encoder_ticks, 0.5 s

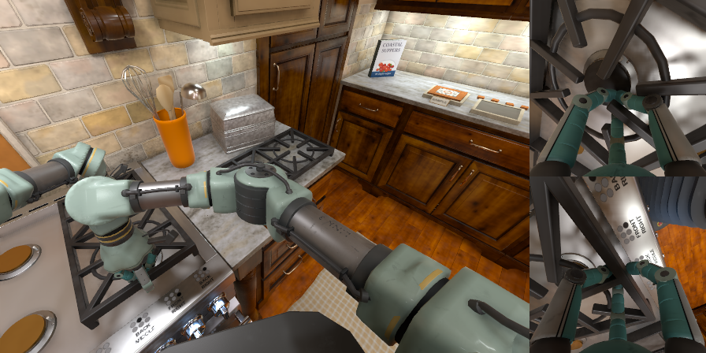R joints 78 -17 -87 71 122 -114 -24, 398 194 73, -12 -1 -99, -85 51 10, 10, tips 0 -12 145, 17 11 144, -5 3 146. L joints 87 28 -111 50 -115 75 -86, 690 347 27, 22 19 -96, 0 -98 -19, 0, tips 0 3 144, 6 -5 145, -6 -5 145. Torso joints 461. Base. Head -14 41. Camera 111 -17 589, 72 -19 -66, -25 -97 0
2941,1859,1064,2856,3432,747,1773,10,0,-12,145,17,11,144,-5,3,146,3036,2370,788,2619,741,2902,1075,0,0,3,144,6,-5,145,-6,-5,145,461,0,0,2048,1885,2518

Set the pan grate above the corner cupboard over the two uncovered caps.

2946,1856,1069,2852,3430,746,1769,15,0,9,132,-11,-7,126,22,-13,121,3028,2352,793,2573,752,2901,1047,0,0,6,144,8,-6,145,-8,-6,145,461,0,0,2048,1885,2518
